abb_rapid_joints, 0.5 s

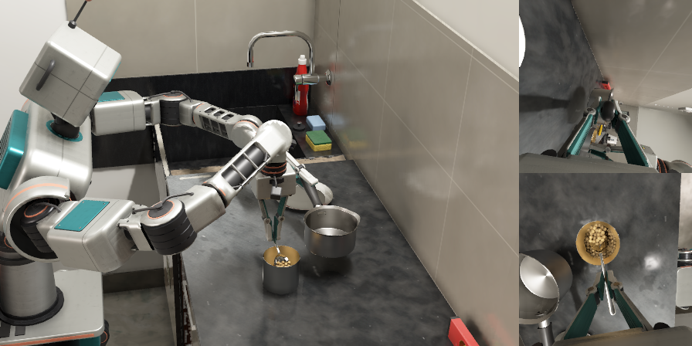R joints 141 43 -93 83 -123 130 80, 684 -326 949, 2 -1 -100, -100 -7 -2, 8. L joints 116 12 -81 75 -107 24 -96, 820 -168 983, 48 -85 -22, 2 -25 97, 21. Torso joints 108. Camera 316 -1832 2001, 19 85 -49, 98 -21 1
T_ROB_R: MoveAbsJ [140.8,42.9,-93.3,82.8,-123.3,130.0,80.0], vmax, fine, tool0;
T_ROB_R: g_MoveTo 7.8;
T_ROB_L: MoveAbsJ [115.5,12.0,-81.0,74.8,-106.6,23.6,-96.4], vmax, fine, tool0;
T_ROB_L: g_MoveTo 20.8;
Set_torso [108.0];

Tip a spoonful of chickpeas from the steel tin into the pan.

T_ROB_R: MoveAbsJ [147.3,29.7,-107.6,86.4,-135.3,137.1,83.8], vmax, fine, tool0;
T_ROB_R: g_MoveTo 0.3;
T_ROB_L: MoveAbsJ [114.9,12.1,-80.6,75.0,-106.7,22.7,-96.0], vmax, fine, tool0;
T_ROB_L: g_MoveTo 0.0;
